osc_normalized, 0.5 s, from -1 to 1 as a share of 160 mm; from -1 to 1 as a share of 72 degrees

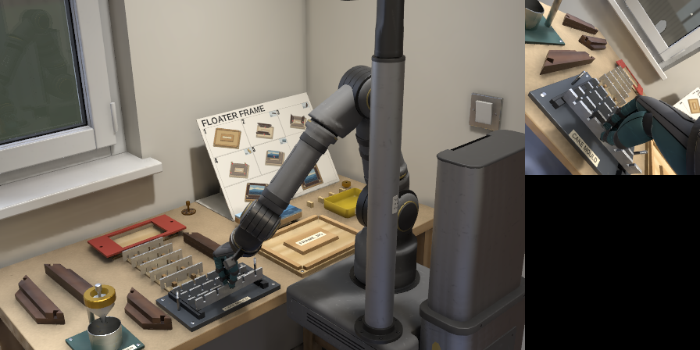R 250 276 57, 4 -8 -100, 100 4 4, 0, tips 13 32 105, 18 45 105, 4 45 106. Base. Camera -700 928 749, 73 -58 -36, -63 -77 -4

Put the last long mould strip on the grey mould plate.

[0.001, -0.006, -0.049, 0.043, 0.001, 0.006, 1.00, 0.000, 0.000, 0.000, 0.000, 0.000, 0.000, 0.000, 0.000, 0.000, 0.000, 0.000, 0.000]
